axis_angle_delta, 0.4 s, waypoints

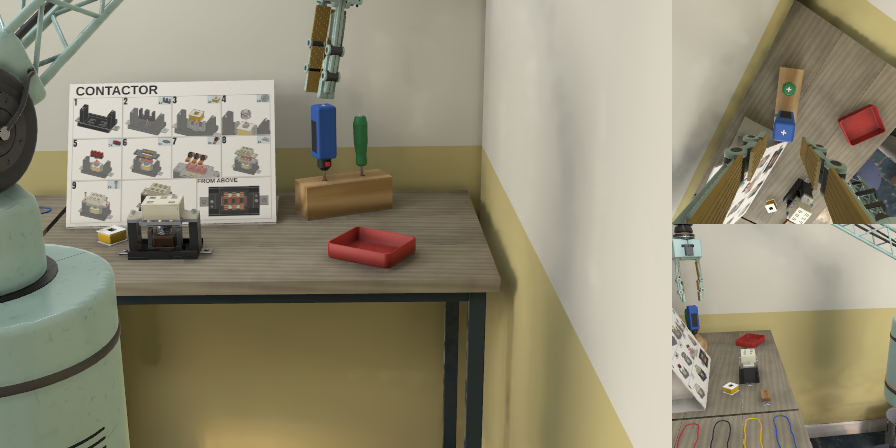R 337 -943 272, 8 15 -99, -89 45 -1, 60. Base. Camera -1022 542 637, 63 -71 -31, -75 -66 -2

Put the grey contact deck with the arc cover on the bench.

position: 2.6 13.6 -3.5; rotation: -0.25 0.28 -0.93 9.3
base: 0.0 0.0 0.0
